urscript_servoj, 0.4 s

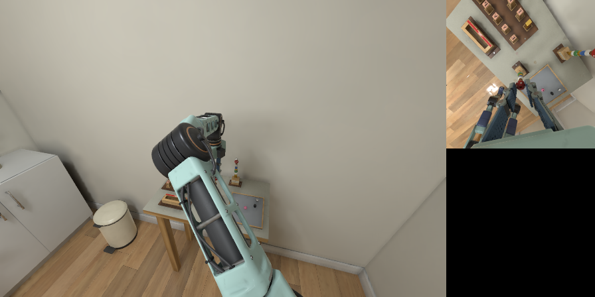R joints -29 53 -54 73 42 74 120, 625 -6 220, 0 0 -100, 58 -81 0, 24. Torso joints 395. Base. Camera 7 113 754, 83 -21 -52, -25 -97 0
servoj([-0.5029, 0.9198, -0.9422, 1.2822, 0.7282, 1.2935, 2.0879])
rq_move(210)
set_torso([0.395])
set_base([0.000, 0.000, 0.0000])

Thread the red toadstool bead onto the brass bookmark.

servoj([-0.4998, 0.9389, -0.9260, 1.3019, 0.7422, 1.2553, 2.0776])
rq_move(213)
set_base([0.000, 0.000, 0.0001])
